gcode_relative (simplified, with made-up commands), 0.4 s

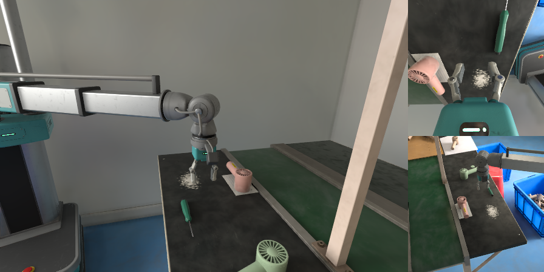R 735 616 830, 0 0 -100, -28 -96 0, 44. Camera 1156 355 1112, -81 50 -31, 52 85 1

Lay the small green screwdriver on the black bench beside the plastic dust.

G91 G1 X12.0 Y-54.5 Z0.1 A0.2 B0.0 C0.5 S43.8
